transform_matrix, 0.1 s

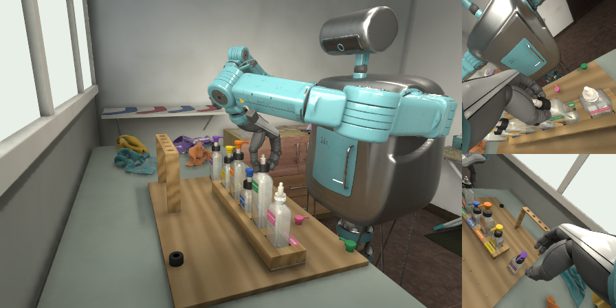R 391 -342 312, -6 19 -98, 95 32 0, 44, tips 15 17 124, 24 77 125, 6 76 126. L 437 113 214, 0 0 -100, 95 31 0, 28, tips 15 -23 124, 24 -65 125, 6 -67 126. Base. Camera 749 745 447, -32 -90 -28, -94 33 2
right matrix: -0.310 0.948 -0.065 0.391 0.929 0.317 0.192 -0.342 0.203 0.000 -0.979 0.312; gripper: 0.044; thumb: 0.015 0.017 0.124; index: 0.024 0.077 0.125; middle: 0.006 0.076 0.126
left matrix: -0.308 0.952 -0.004 0.437 0.952 0.308 -0.002 0.113 -0.001 -0.004 -1.000 0.214; gripper: 0.028; thumb: 0.015 -0.023 0.124; index: 0.024 -0.065 0.125; middle: 0.006 -0.067 0.126
base: 0.000 0.000 0.000

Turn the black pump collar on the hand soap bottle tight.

right matrix: -0.308 0.949 -0.063 0.391 0.930 0.315 0.192 -0.342 0.202 0.001 -0.979 0.312; thumb: 0.015 0.018 0.124
left matrix: -0.483 0.875 -0.003 0.437 0.875 0.483 -0.003 0.113 -0.001 -0.004 -1.000 0.214; gripper: 0.030; thumb: 0.015 -0.022 0.124; index: 0.024 -0.068 0.125; middle: 0.006 -0.069 0.125
